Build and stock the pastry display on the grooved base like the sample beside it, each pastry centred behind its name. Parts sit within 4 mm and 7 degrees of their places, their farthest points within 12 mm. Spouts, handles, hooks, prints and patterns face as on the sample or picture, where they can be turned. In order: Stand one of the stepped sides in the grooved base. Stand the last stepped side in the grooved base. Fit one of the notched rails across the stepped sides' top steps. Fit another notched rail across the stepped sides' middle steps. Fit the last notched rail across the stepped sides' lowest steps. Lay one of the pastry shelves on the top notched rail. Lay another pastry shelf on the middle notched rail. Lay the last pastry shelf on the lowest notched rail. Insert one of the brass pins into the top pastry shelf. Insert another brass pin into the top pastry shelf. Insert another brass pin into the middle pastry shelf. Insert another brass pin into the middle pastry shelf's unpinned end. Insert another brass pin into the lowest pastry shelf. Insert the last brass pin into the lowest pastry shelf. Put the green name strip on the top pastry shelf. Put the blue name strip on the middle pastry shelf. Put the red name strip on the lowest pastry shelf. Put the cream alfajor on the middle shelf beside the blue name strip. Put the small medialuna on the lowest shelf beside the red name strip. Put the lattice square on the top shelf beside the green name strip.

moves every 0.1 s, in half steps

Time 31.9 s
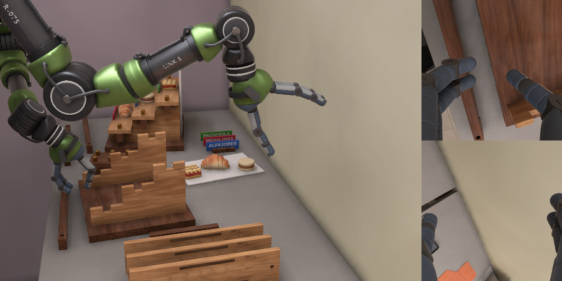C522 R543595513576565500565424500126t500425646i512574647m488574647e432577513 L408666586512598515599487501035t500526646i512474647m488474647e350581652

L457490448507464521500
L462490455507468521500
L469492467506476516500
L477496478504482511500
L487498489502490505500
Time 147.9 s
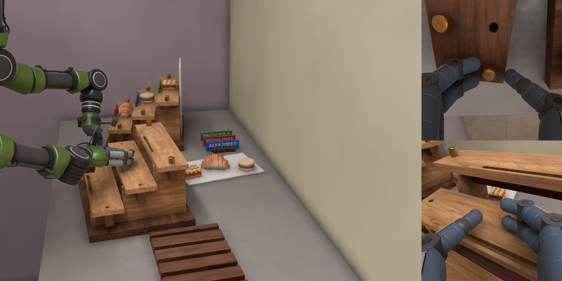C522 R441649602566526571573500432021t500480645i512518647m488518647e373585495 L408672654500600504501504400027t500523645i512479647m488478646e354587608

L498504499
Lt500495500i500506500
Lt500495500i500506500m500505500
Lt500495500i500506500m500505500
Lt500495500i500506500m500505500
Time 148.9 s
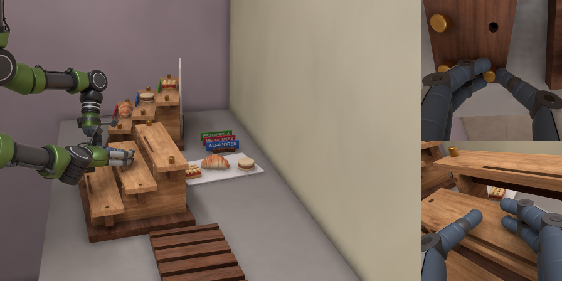C522 R441649602566526571573500432021t500480645i512518647m488518647e373585495 L407673654500600504501504400005t500511645i512491646m488489646e354587608

L500498500t500478488i500518492m500516492
L500486500t500480490
L500472500t500481490i500515493m500517492
L498460499
L498452499
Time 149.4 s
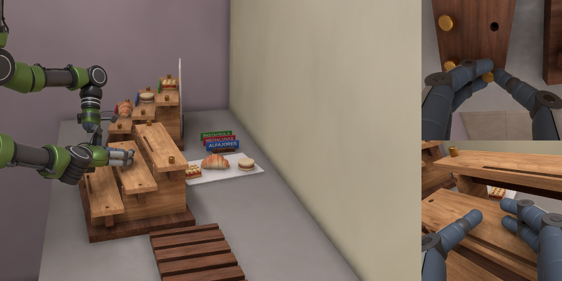C522 R441649602566526571573500432021t500480645i512518647m488518647e373585495 L408669654500600505501505400002t500510644i512493646m488489646e353586608

L499448497500498500500
L505444498
L522440500504496502500
L543434503506492501500
L559424498508484502500
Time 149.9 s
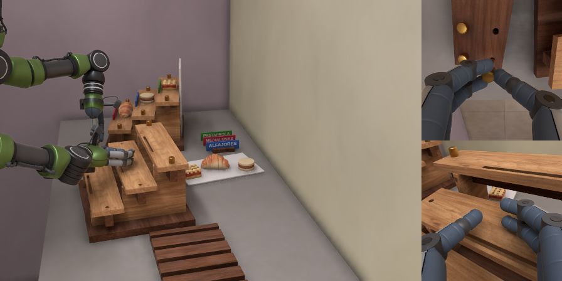C522 R441649602566526571573500432021t500480645i512518647m488518647e373585495 L412656654499600507504507400002t500510644i512493646m488489646e352586607

L567414486509480500500
L567412464507476499500
L562414441506476496500
L558422426502476496500
L556434421499476497500
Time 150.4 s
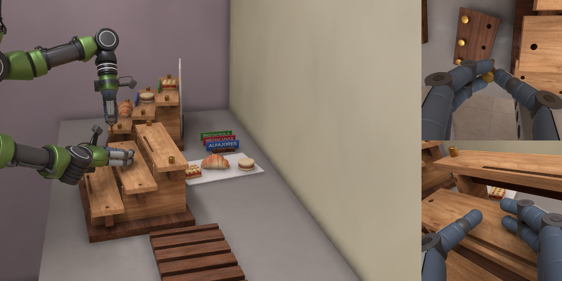C522 R441649602566526571573500432021t500480645i512518647m488518647e373585495 L426638645498599512521512403002t500510644i512493646m488489646e349586611

L555464424498480499500
L550494433497484501500
L534520454
L517530475
L504522491
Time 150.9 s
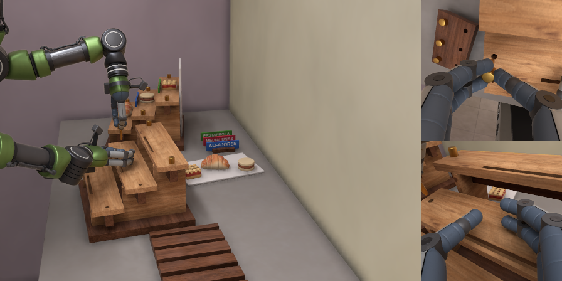C522 R441649602566526571573500432021t500480645i512518647m488518647e373585495 L434639634497599511529511405002t500510644i512493646m488489646e350587615

Lt500482491i500514493m500518491
L498502499
hold
hold
L500504500499500502500t500488495i500509496m500513494
L501508503498498504500
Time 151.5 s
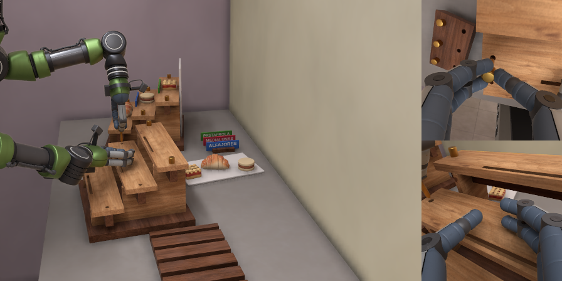C522 R441649602566526571573500432021t500480645i512518647m488518647e373585495 L434640634497599510529511405002t500510644i512493646m488489646e350587615

L501516503
L500520500
L498524499
L499524497
L498524499
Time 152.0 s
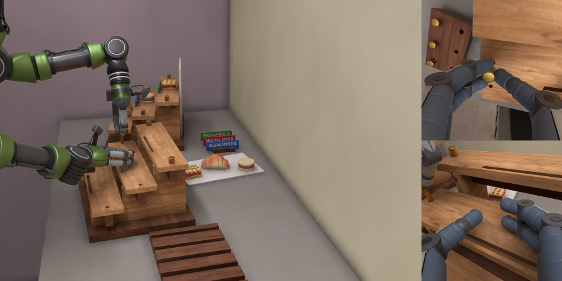C522 R441649602566526571573500432021t500480645i512518647m488518647e373585495 L434644634495599509530510405002t500510644i512493646m488489646e351587615

L498524499
R498502499 L498524499
R500504500 L498526499
R500504500 L498528499t500486493i500510495m500515493
L497528501t500484492i500512495m500516492
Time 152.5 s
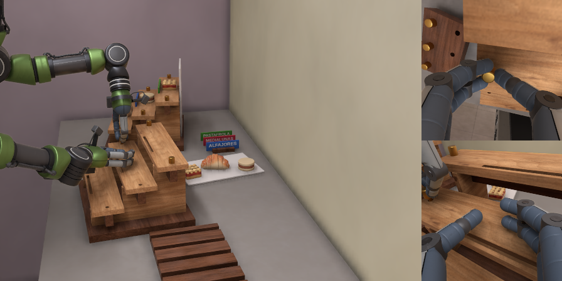C522 R441649602566526571573500432020t500480645i512518647m488518647e373585495 L434649634495599509530510405002t500510644i512493646m488489646e351587615

L497526501t500482491i500513494m500518491
L497524501
hold
Lt500482491i500515493m500516494
R501498503 L497508501
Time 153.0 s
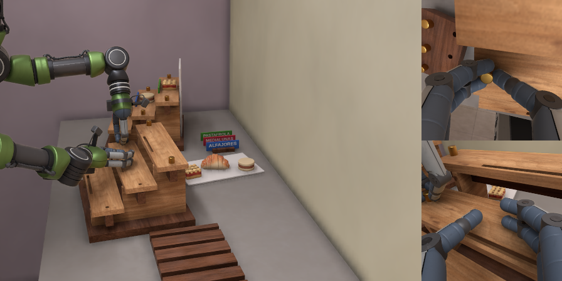C522 R441649601566526571573500432020t500480645i512518647m488518647e373585495 L434651634496599510530510405000t500508643i512494645m488488645e351587616

R501496503 L497498501
L497496501
hold
hold
hold
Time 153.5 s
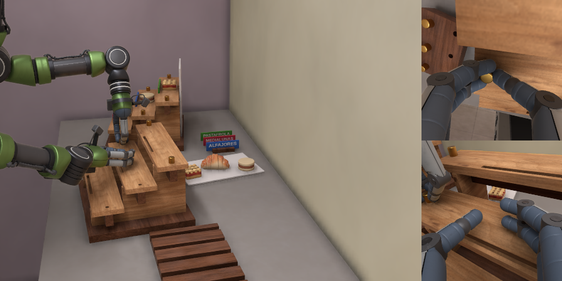C522 R441649602566526571573500432020t500480645i512518647m488518647e373585495 L434651634495599509530510405000t500508643i512496645m488488646e351587615

hold
Lt500487494i500509496m500513495
Lt500495498i500503499m500505499
Lt500501500i500499500m500499500
Lt500502500i500498500m500498500
Lt500503500i500496500m500497500
Lt500504500i500495500m500497500
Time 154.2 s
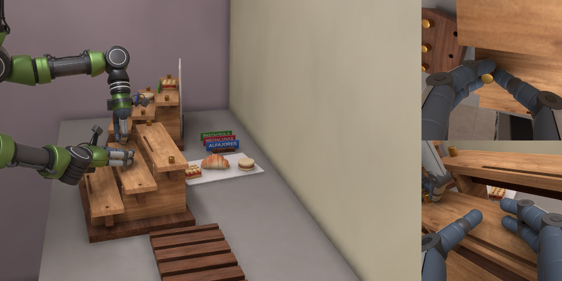C522 R441649602566526571573500432020t500480645i512518647m488518647e373585495 L434651634495599509530510405005t500511643i512495645m488484647e351587615

Lt500510501i500484501m500493500
Lt500512502i500482502m500492500
Lt500513502i500483501m500496500
Lt500511502i500494501m500501500
Lt500509502i500501500
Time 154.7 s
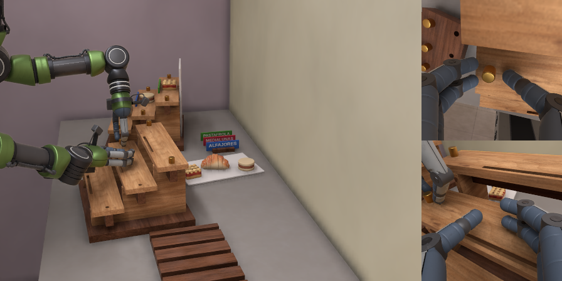C522 R441649602566526571573500432020t500480645i512518647m488518647e373585495 L434650634495599509530510405028t500522644i512476646m488478647e351587615

L500502500t500508502
L500500500i500503500
L501498498
L499498497t500505502
L499498497
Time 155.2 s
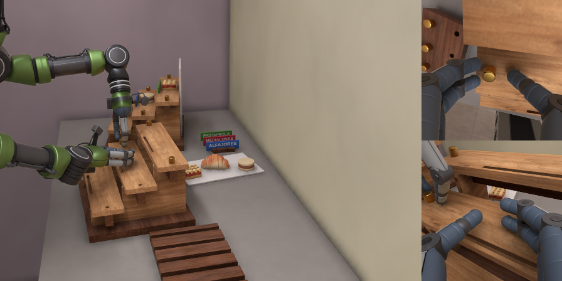C522 R441649602566526571573500432020t500480645i512518647m488518647e373585495 L434650634495599509530510405030t500527646i512479647m488480647e351587615

Lt500502501
R498498499 Lt500500501
Lt500499500
Lt500498500
Lt500498500
L498492499i500499500m500499500
L498478499t500499499
L497460510500498500500t500498499
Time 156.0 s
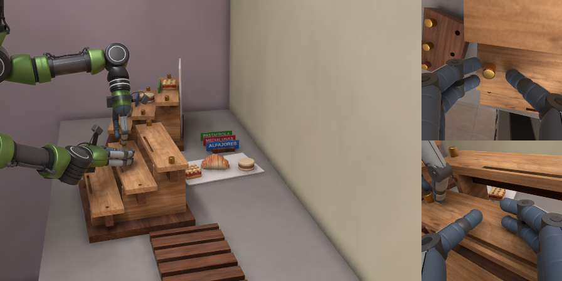C522 R441649602566526571573500432020t500480645i512518647m488518647e373585495 L434648634495599509530510405029t500525646i512479647m488479647e351587615

L493442528498496499500t500498499
L484448555498490499500
L477472584496486498500
L474510603496482498500t500499500
L478542609496480498500
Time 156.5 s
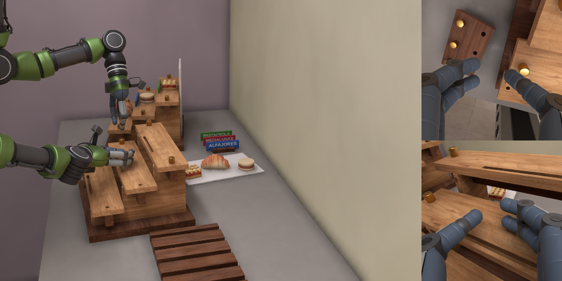C522 R441649602566526571573500432020t500480645i512518647m488518647e373585495 L431642648496600506539507408027t500523645i512479647m488479647e354587614

L490566602496480498500
L506584592497480496500
L518594573500482496500
L517596553500486496500
L511590532
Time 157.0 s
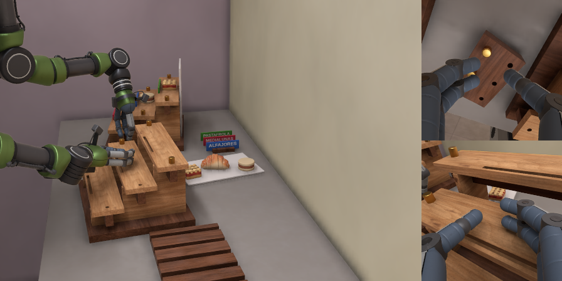C522 R441649602566526571573500432020t500480645i512518647m488518647e373585495 L433660665497600503550504414027t500523645i512479647m488479647e363588619

L504576515
L501560507
L497546501
L498530499
L498516499
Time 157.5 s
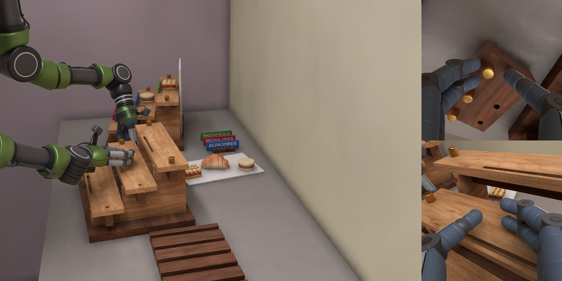C522 R441649602566526571573500432020t500480645i512518647m488518647e373585495 L433672667498600504551504414027t500523645i512479647m488479647e367588623

hold
hold
hold
L496502500t500496500i500504500m500505500
L496504500500498500500t500495500i500505500
Lt500495500i500505500m500505500
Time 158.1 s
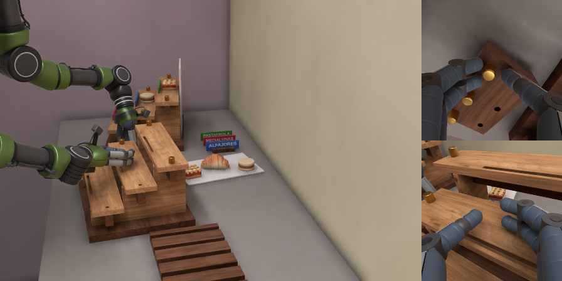C522 R441649602566526571573500432020t500480645i512518647m488518647e373585495 L433673667498600504551504414020t500519645i512482647m488483647e367588623

Lt500495500i500505500m500505500
Lt500495500i500505500m500505500
Lt500495500i500505500m500505500
Lt500495500i500505500m500506500
Lt500495500i500505500m500506500
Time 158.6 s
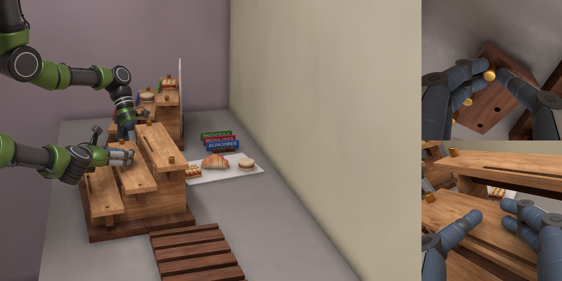C522 R441649602566526571573500432020t500480645i512518647m488518647e373585495 L433673667498600504552504414007t500513646i512488647m488489647e367588623

Lt500496499i500503499m500503499
Lt500488494i500509496m500509495
Lt500481489i500514493m500515492
L498496499t500479488i500516492m500517491
L498484499m500518492
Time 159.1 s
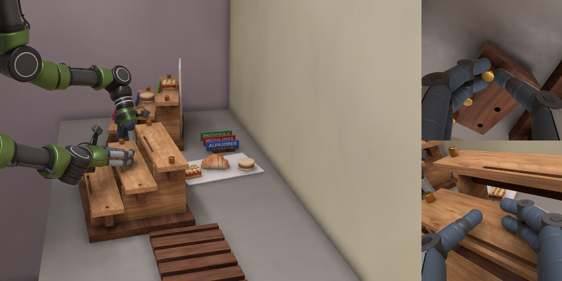C522 R441649602566526571573500432020t500480645i512518647m488518647e373585495 L433673667498600504552504414002t500509644i512490646m488490646e367588623

L498470499t500481490i500516492
L498456499i500516493m500517492
L498446499
L498438499
L497432496
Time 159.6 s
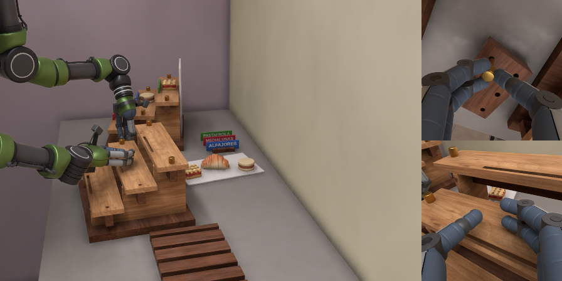C522 R441649602566526571573500432020t500480645i512518647m488518647e373585495 L433663667498600504552504414002t500509644i512490646m488490646e365588621

L497418488503498499500
L500400478505498498500
L502386463508498497500
L505380449509500495500
L510382434507502495500
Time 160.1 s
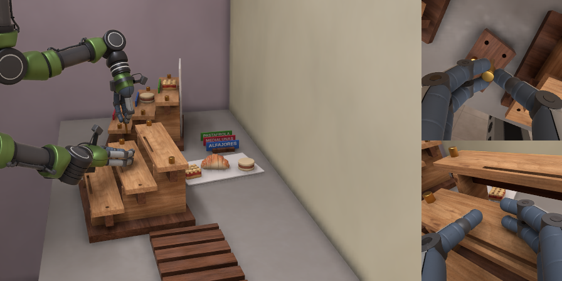C522 R441649602566526571573500432020t500480645i512518647m488518647e373585495 L433641661500600509552507415002t500509644i512490646m488490646e359588616

L517386424505506494500
L524398414505508494500
L535408406505510494500
L544426397503510495500
L553442390501510494500
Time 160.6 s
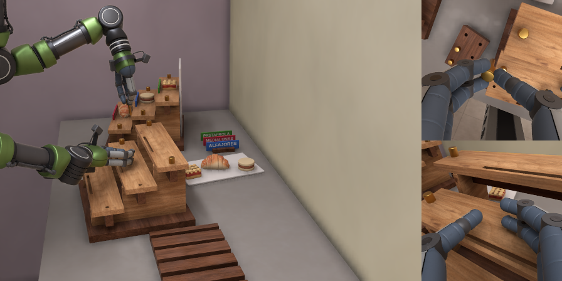C522 R441649602566526571573500432020t500480645i512518647m488518647e373585495 L440621641505599513547509412002t500509644i512490646m488490646e354587615

L556460385500510496500
L557474379500512496500
L551484373499512497500
L542490369497510496500
L530494366496510498500
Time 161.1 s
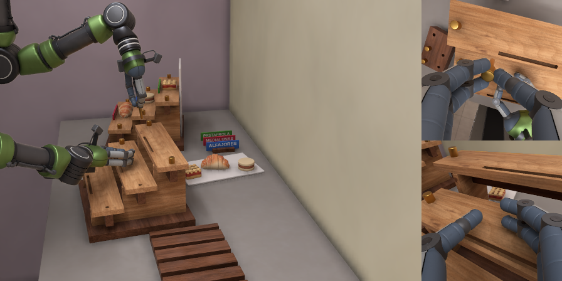C522 R441649602566526571573500432020t500480645i512518647m488518647e373585495 L451616615508599513541508409002t500509644i512490646m488490646e358588620

L522500364494510499500
L516508363495510502500
L513516364494510504500
L512530366496510507500
L512542370497508510500
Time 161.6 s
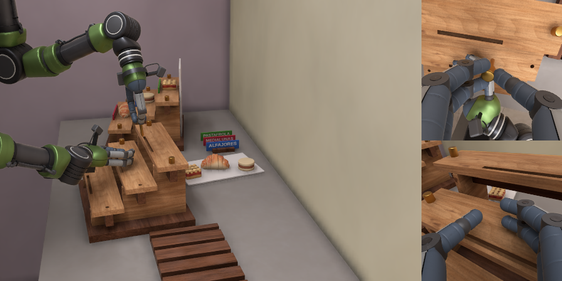C522 R441649602566526571573500432020t500480645i512518647m488518647e373585495 L455619586506599510534507406002t500509644i512490646m488490646e365588620

L511558376498506513500
L510568385498506513500
L505578402501504512500
L501580425502502510500
L500570455
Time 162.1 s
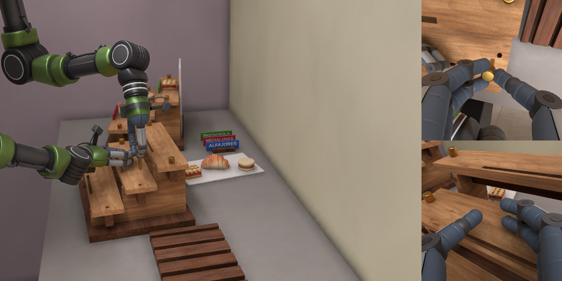C522 R441649602566526571573500432020t500480645i512518647m488518647e373585495 L456634565497599511530511405002t500509644i512490646m488490646e375587615

L498554477
L497532492
L498514499
hold
hold
